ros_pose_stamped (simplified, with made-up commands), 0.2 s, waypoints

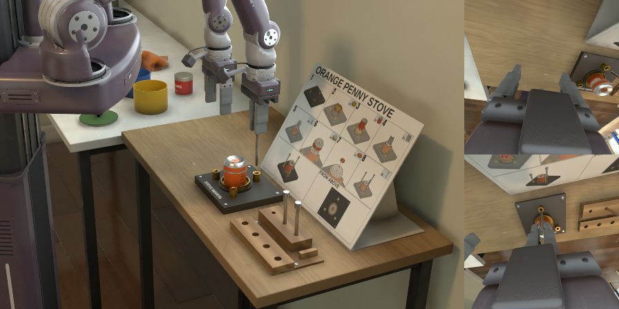R 420 47 163, -1 -1 -100, 44 -90 1, 13. L 320 236 142, 1 0 -100, 44 -90 0, 80. Base. Camera 379 -1568 877, -1 90 -44, 100 2 1
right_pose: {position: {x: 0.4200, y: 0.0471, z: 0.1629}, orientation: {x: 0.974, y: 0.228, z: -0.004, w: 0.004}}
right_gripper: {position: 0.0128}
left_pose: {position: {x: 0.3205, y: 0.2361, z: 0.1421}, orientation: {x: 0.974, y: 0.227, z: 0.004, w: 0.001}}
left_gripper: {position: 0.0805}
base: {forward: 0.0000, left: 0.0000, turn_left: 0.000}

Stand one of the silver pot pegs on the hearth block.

right_pose: {position: {x: 0.4199, y: 0.0471, z: 0.1559}, orientation: {x: 0.974, y: 0.228, z: -0.003, w: 0.002}}
right_gripper: {position: 0.0080}
left_pose: {position: {x: 0.3204, y: 0.2359, z: 0.1421}, orientation: {x: 0.974, y: 0.228, z: 0.004, w: 0.000}}
base: {forward: 0.0001, left: -0.0001, turn_left: 0.000}
